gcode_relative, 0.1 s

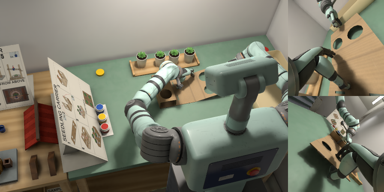R 520 -241 48, 0 27 -96, 1 96 27, 23, tips 13 15 90, 13 64 92, 5 36 62. L 554 -62 24, 6 -11 -99, -45 89 -12, 81, tips 13 14 101, 18 -92 103, 3 -92 104. Base. Camera -426 414 1363, 57 -15 -81, -24 -97 1

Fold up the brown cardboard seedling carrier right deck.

T1 G91 G1 X0.1 Y0.7 Z-5.6 A0.0 B0.0 C0.0 S23.4
T2 G91 G1 X0.0 Y-0.6 Z-1.4
